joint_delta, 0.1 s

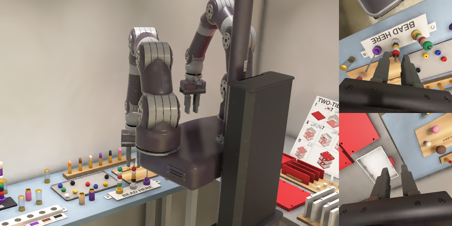R joints 24 10 42 93 0 36 0, 386 -338 240, -1 0 -100, 41 91 0, 26. L joints -33 35 38 90 1 17 -8, 368 -9 109, 0 0 -100, 65 76 0, 26. Torso joints 813. Base. Camera -883 1168 902, 64 -69 -33, -72 -69 5

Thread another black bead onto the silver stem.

R499500500500499500501500 L526452481523499544489500
